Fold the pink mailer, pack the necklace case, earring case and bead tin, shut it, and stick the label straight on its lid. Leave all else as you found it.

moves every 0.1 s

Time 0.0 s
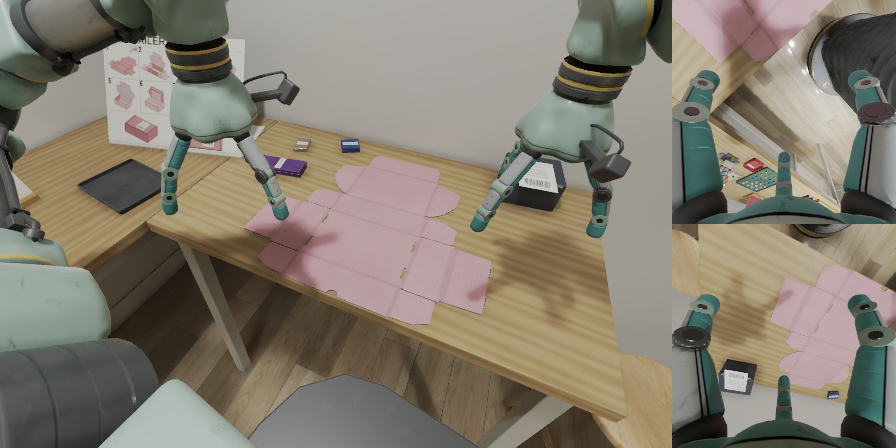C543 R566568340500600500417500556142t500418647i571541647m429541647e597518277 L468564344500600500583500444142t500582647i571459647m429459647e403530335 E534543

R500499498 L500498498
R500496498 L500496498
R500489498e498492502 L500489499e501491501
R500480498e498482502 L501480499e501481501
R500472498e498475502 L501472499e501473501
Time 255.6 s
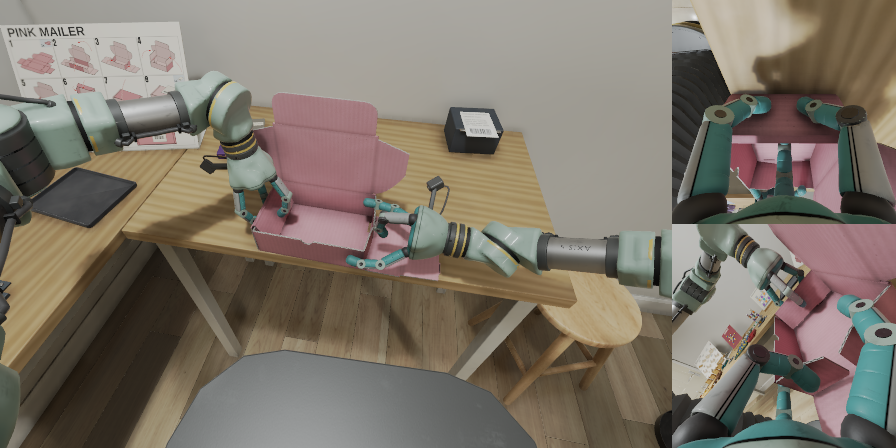C548 R514608355404503529508598516098t500527598i565531646m438536646e615570299 L467621374517599496470509595035t500525646i522488646m478488647e407551327 E508548

Rm504497500 Lm501501500
Rt500501502i503516496m506496500
Ri503516497m507496500
Rt500499498i500515499m508497501
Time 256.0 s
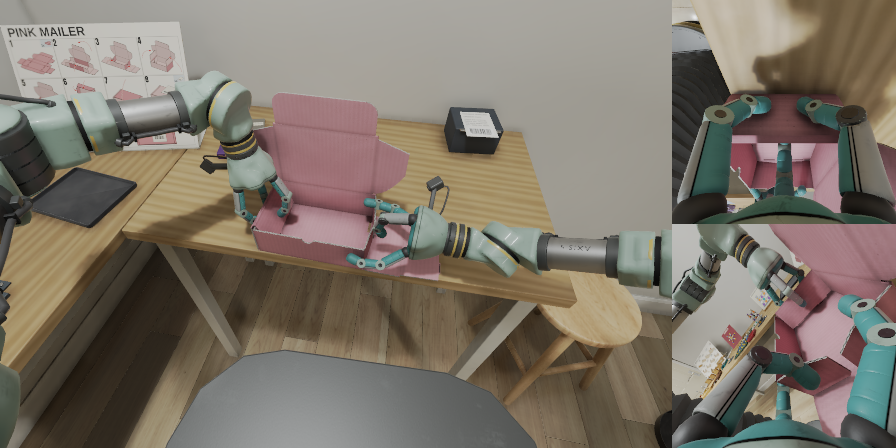C548 R514608355404503529508598516096t500528600i566532646m441533646e615570299 L467621374517599496470509595035t500525646i522488646m478488647e407551327 E508548

Ri497513500
Ri496513501m504499502 Lm502500499
hold
hold
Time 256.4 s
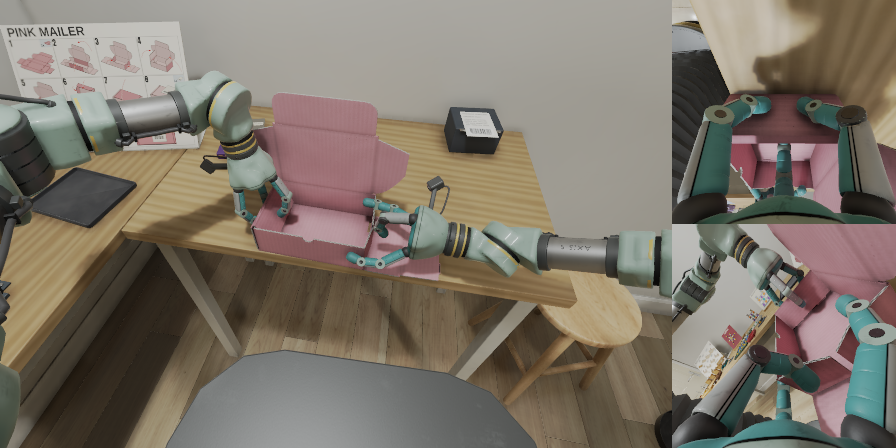C548 R514608356404503529508598516094t500527598i564531648m442533647e615570298 L467621374517599496470509595035t500525646i522488646m478488646e407551327 E508548

hold
Ri498508497m495503500
Ri499514495m494503500 Lm501500500
Rt500501501m494504500
Ri503516495m495504500
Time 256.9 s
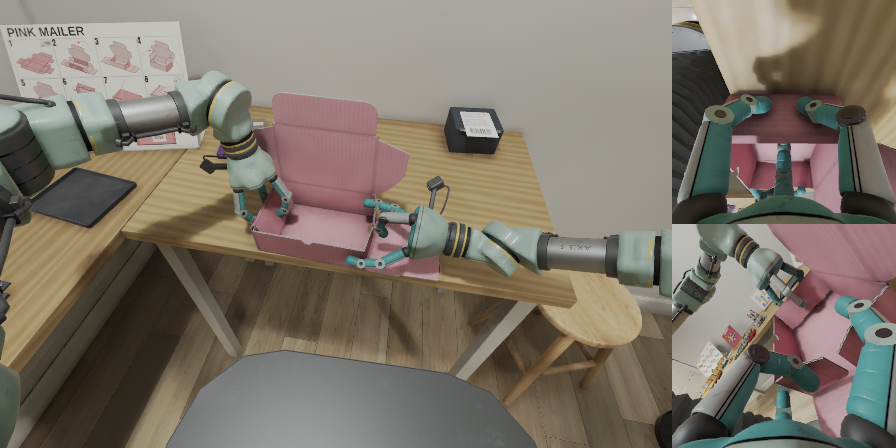C548 R514608356404503529508598516098t500527598i563530646m435536647e615570298 L467621374517599496470509595035t500525646i522488646m478487647e407551327 E508548

Rt500501502i505517496
Ri505518496m500500499
Ri502516498m502498500
Rt500499498i500515499
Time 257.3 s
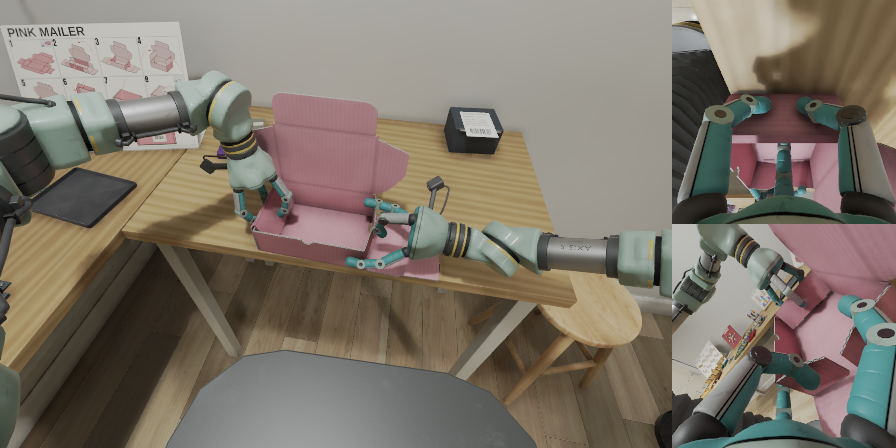C548 R514608355404503529508598516101t500528600i565532646m435537647e615570299 L467621374517599496470508595035t500525646i522488646m478487647e407551327 E508548

Rt500499497i497513500m501499500
Ri497513500
Ri498514499
Ri500515498
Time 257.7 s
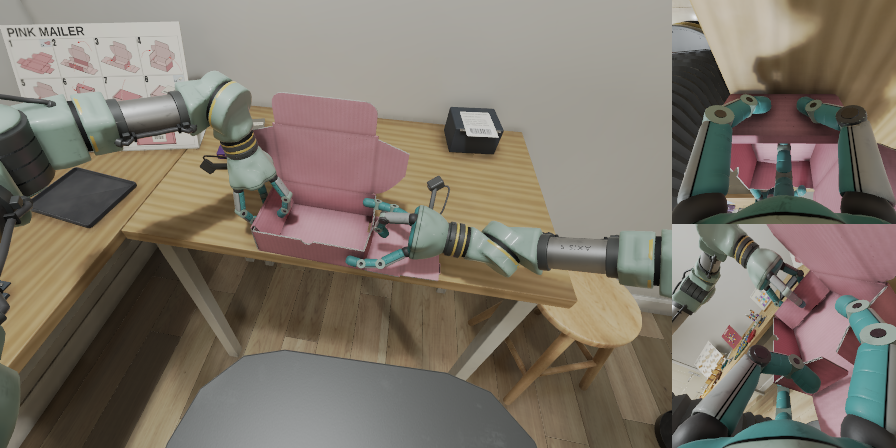C548 R514608356405503530508598516098t500527597i564531648m436536647e615570298 L467621374517599496470509595035t500525646i522488646m478487647e407551327 E508548

Ri502516497
Rt500500501i503517496m501500500
Ri504517495
Rm501500500
Rt500500502i503516495
Rt500501502i503516495
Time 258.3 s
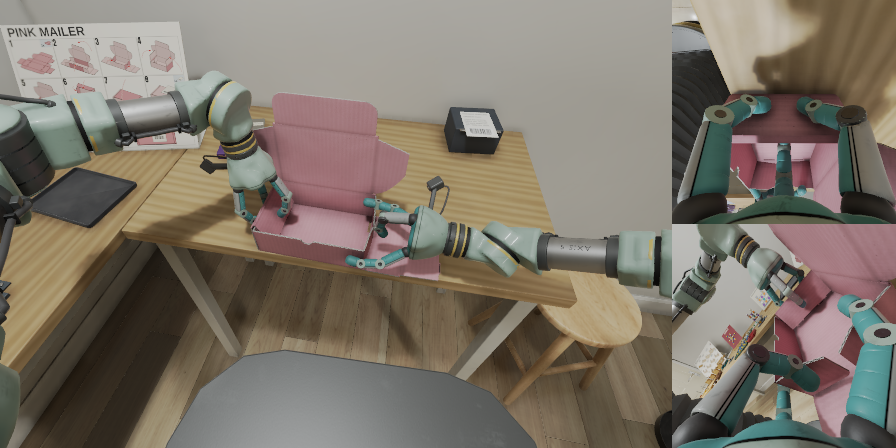C548 R514608355404503529508598516099t500527599i565532646m437536647e615570298 L467621374517599496470508595035t500525646i522488646m478487647e407551327 E508548

Rt500501502
hold
Rt500499498 Lm502501499
Rt500499497i503517497
Ri502516498
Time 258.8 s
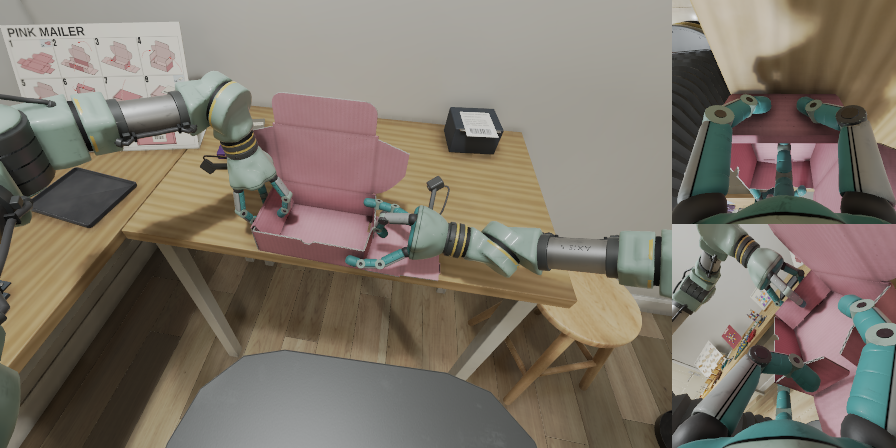C548 R514608355404503529508598516099t500527598i566532646m437536647e615570299 L467621374517599496470509595035t500525646i522488646m478488646e407551327 E508548

Ri500515499 Lm502500500
hold
hold
Ri500515497
Rt500500501i501515496
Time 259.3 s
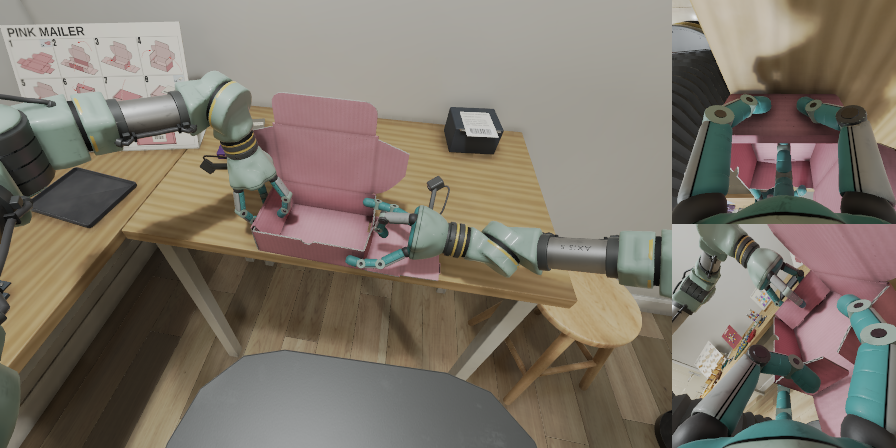C548 R514608356404503529508598516099t500527597i565532647m437536647e615570298 L467621374517599496470509595035t500525646i522488646m478487647e407551327 E508548

Ri499514496m504499500
Rt500500502m505498500
Rt500501502i501515496m506498500
Ri503516496m507498500
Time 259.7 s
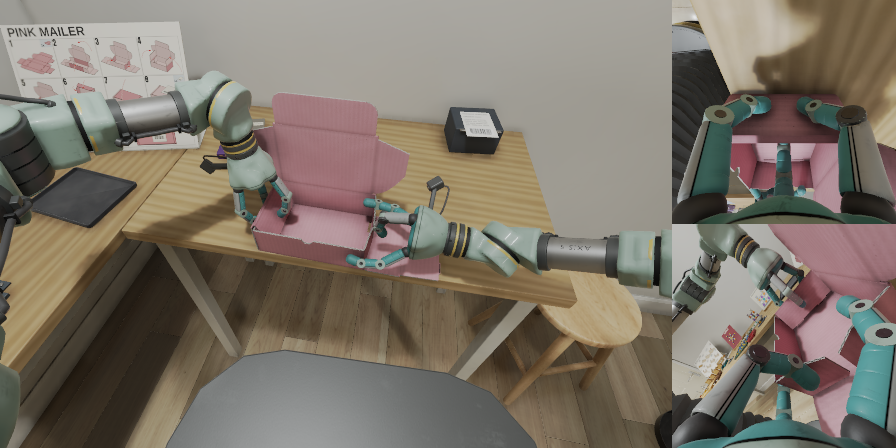C548 R514608355404503529508598516097t500527600i564531646m439535646e615570298 L467621374517599496470509595035t500525646i522488646m478487647e407551327 E508548

Ri504517496m508497500
Rt500499497i503516497
Ri501515498m505498501
Ri499514499m502499502
hold
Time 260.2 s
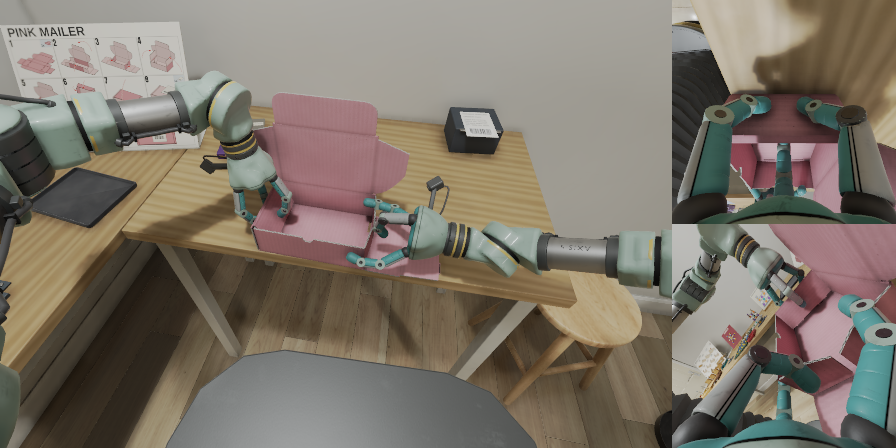C548 R514608355404503529508598516095t500527597i565532646m442534647e615570299 L467621374517599496470509595035t500525646i522488646m478487647e407551327 E508548

hold
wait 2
Lt500495500i496502500m501500500
hold
Lt500495500i496502500
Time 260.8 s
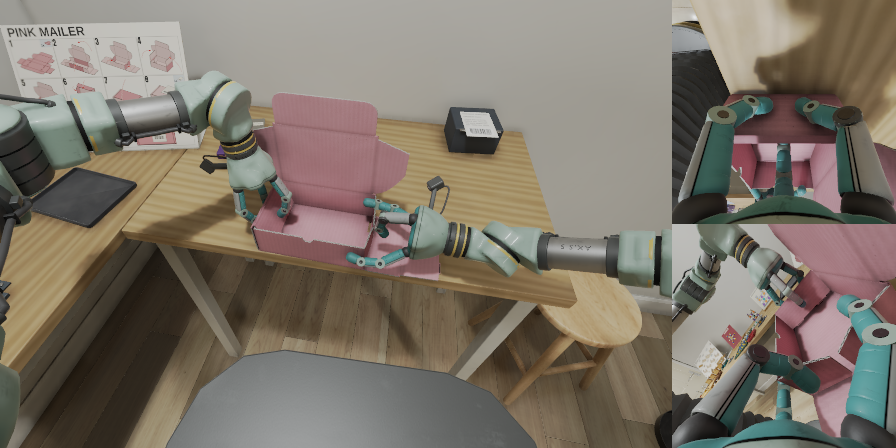C548 R514608355404503529508598516095t500527597i565532647m442533647e615570298 L467621374517599496470508595032t500522647i520489647m478487647e407551327 E508548

Lt500494500i496502500
Lt500494500i495502500m501501500
Lt500493499i495502500
Lt500492499i494503500
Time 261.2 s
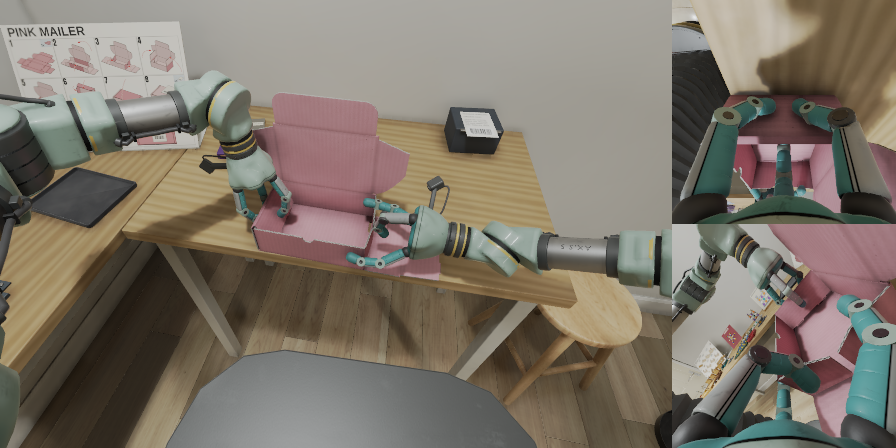C548 R514608355404503529508598516095t500527597i565532647m442533647e615570298 L467621374517599496470508595027t500519648i517491647m478487647e407551327 E508548

Lt500492498i494503499
Lt500492498i493503499m501501499
Lt500492498i493503499
Lt500492499i499500499
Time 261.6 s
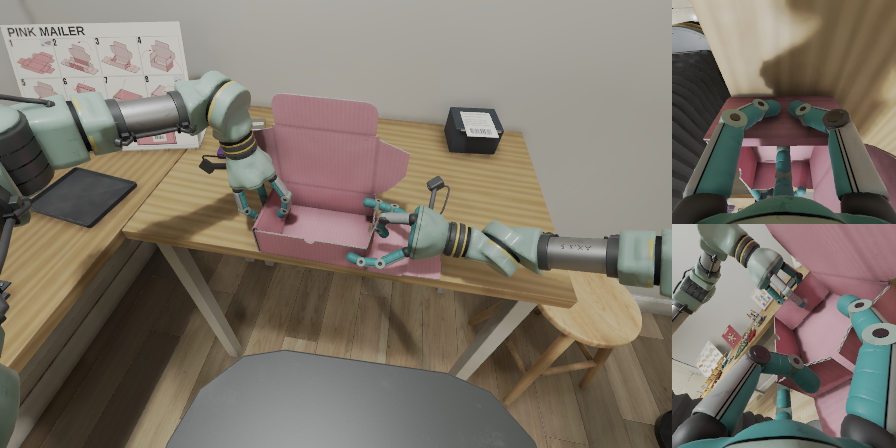C548 R514608355404503529508598516095t500527597i565532647m442533647e615570298 L467621374516599496470508595021t500514648i512494648m477486647e407551327 E508548

Lt500492499
Lt500492498
Lt500495498i498500499
Lt500487493i486508493m515510494
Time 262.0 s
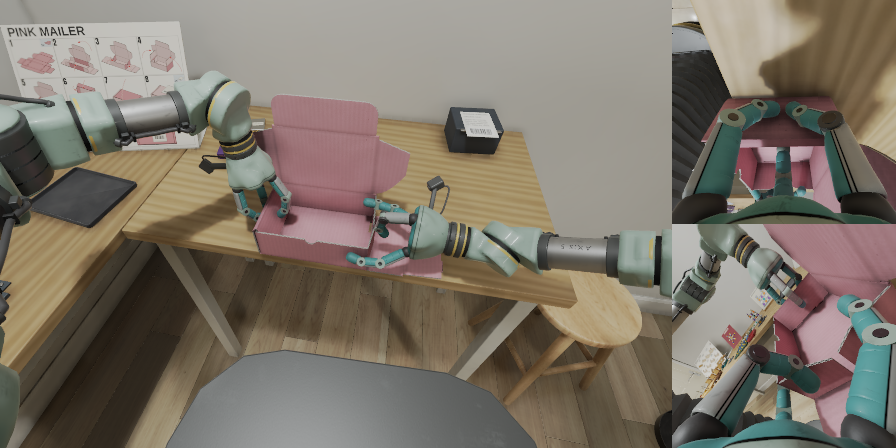C548 R514608355404503529508598516095t500527597i565532647m442533647e615570298 L467621374516599496470508595018t500511648i511494646m477486647e407551327 E508548

Lt500478486i475514483m526516485
Lt500473481i472516476m532519478
Lt500477484i476514479m525515482
hold
hold
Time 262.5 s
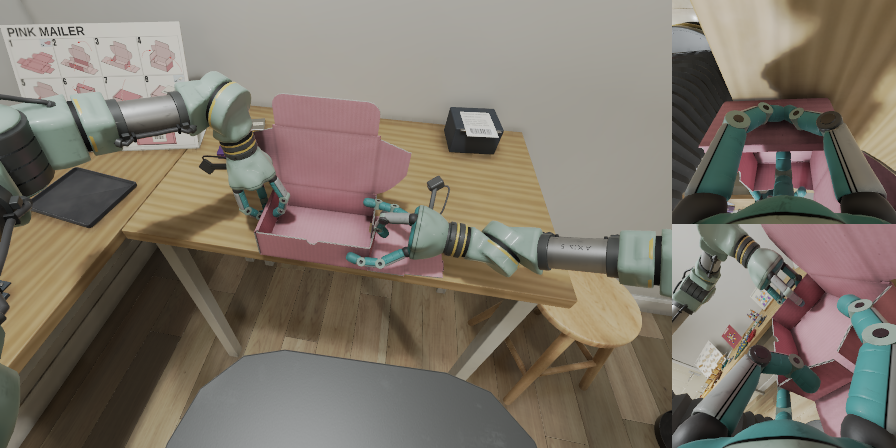C548 R514608355404503529508598516095t500527597i565532647m442533647e615570298 L467621374516599496470508595004t500505645i505497643m485490644e407551327 E508548

hold
L502500499
L502502499
L502504499500500499500
L502505499
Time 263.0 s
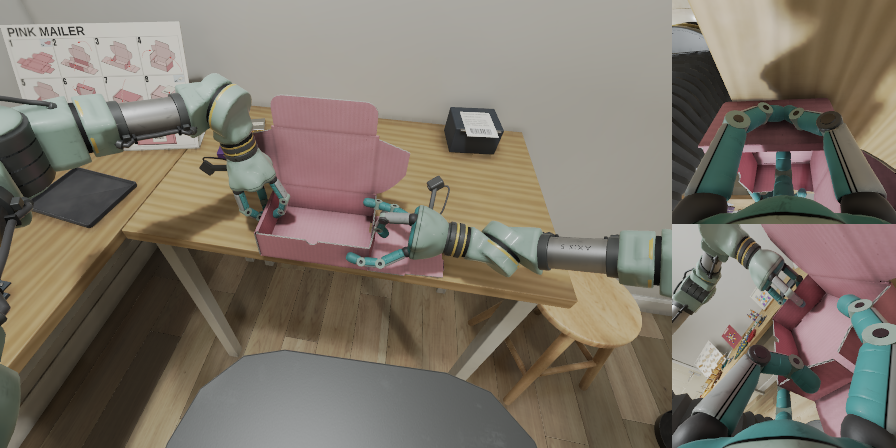C548 R514608355404503529508598516095t500527597i565532647m441533647e615570298 L467622374516599496470508595004t500505645i505497643m485490644e407552327 E508548

L502505499
L502507499
L501509499i476513480
L501510499
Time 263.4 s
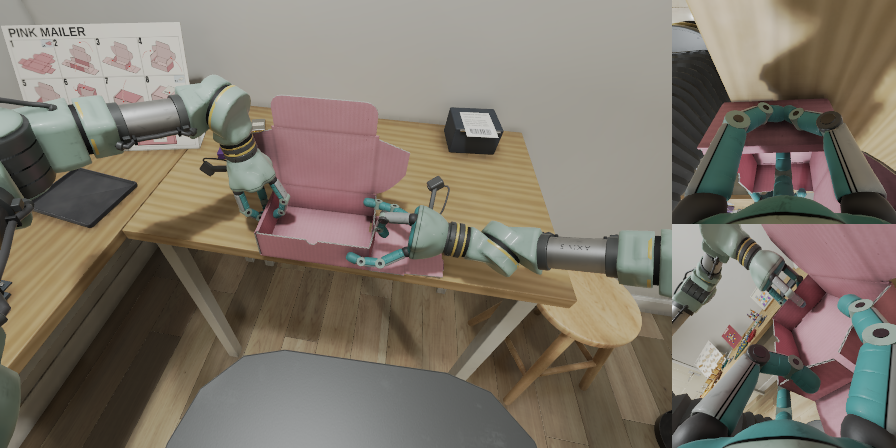C548 R514608356404503529508598516095t500527597i566532647m442533647e615570299 L466622374517599497470508595003t500505645i505497642m485490644e407552328 E508548

L501511499
L501511498
L501511498
L501511498
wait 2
R499500499
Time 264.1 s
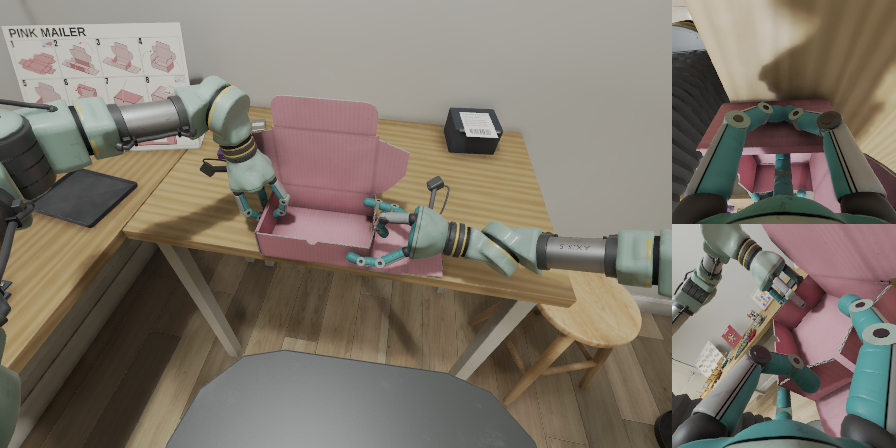C548 R514608356404503529508598516095t500527597i566532647m442533647e615570299 L466622375517598497470508595003t500505644i505497642m486490643e407553328 E508548

R498493499
R499484496
R502476493i494502500m497502498 Lt500479485
R509467488t500500501i492496501m495503497
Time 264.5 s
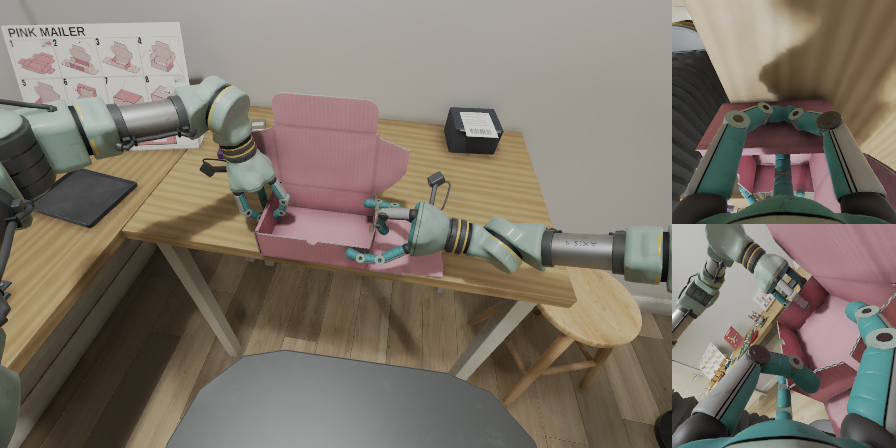C548 R514604355405504530508599513097t500527597i564542645m443533647e617567298 L466622374517598497470508595003t500505644i505497642m486490643e407553327 E508548

R514462486i496493502m496502499
R513471489t500501502i501497501m499500500
R507484494i503499500m501499501
Rt500501502
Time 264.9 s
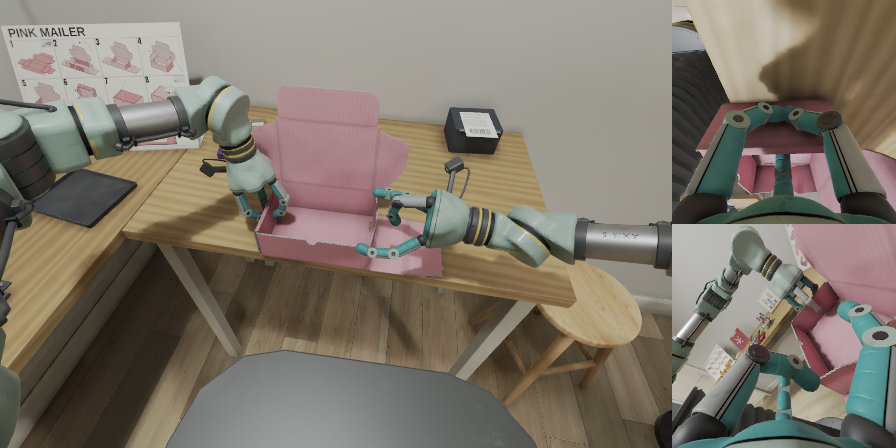C548 R517594351405504530508599513097t500528599i561536647m439535646e622560295 L466623374517598497470508595003t500505644i505497642m486490643e407553328 E508548

Rt500500501
Rt500499498i501500500
R499499500498500500500t500495516i497498500m504498500
R494497499490503499500t500468547i496497500m504497500
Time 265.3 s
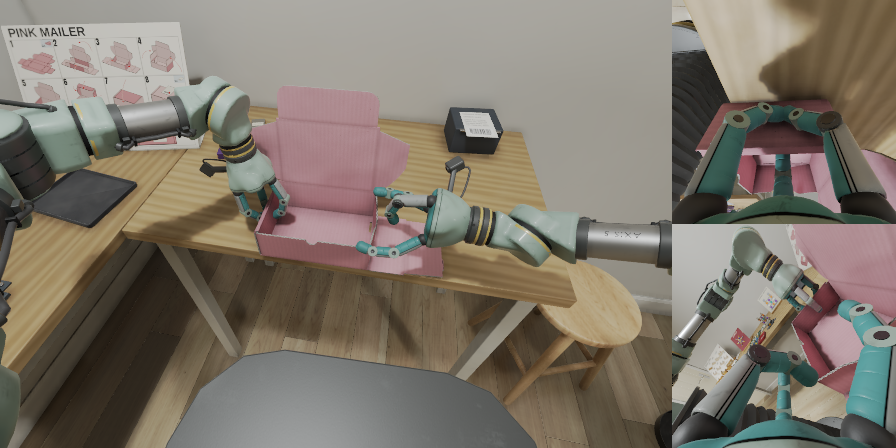C548 R517594351405504530508599511092t500525610i561535647m442534647e622560294 L466622374517598497470508595003t500505644i505497642m486490643e407553327 E508548

R488494498480507498500m504497500
R484492498473509497500i496498500m505497500
R483491497471510496500t500492506i496498500m505498500
R482491498470510496500i496498500m505498500
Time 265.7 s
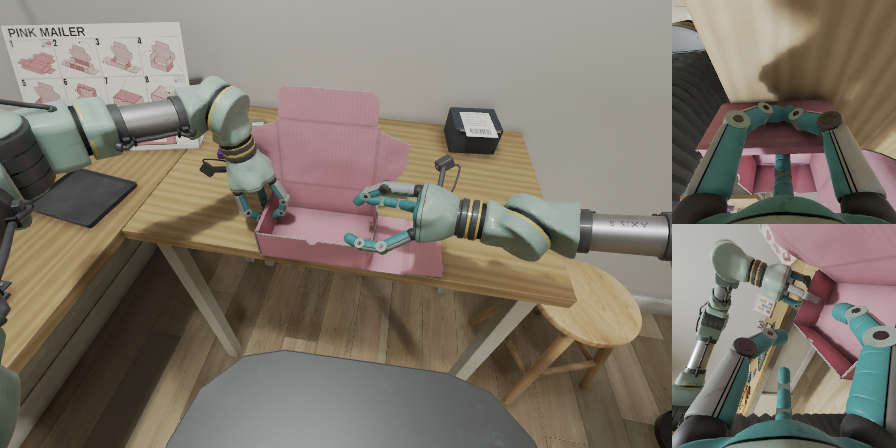C548 R512592351409517536511597480070t500496647i556532647m448530646e622557295 L466623374517598497470508595003t500505644i505497642m486490643e407553327 E508548

R482491497470510496500i496497500m505497500
R482492496469510496500i496497500m505497500e491516506
R483493497470510496500i496497500m505497500e488510510
R483494498471511497500i495498500m505497500e484500515
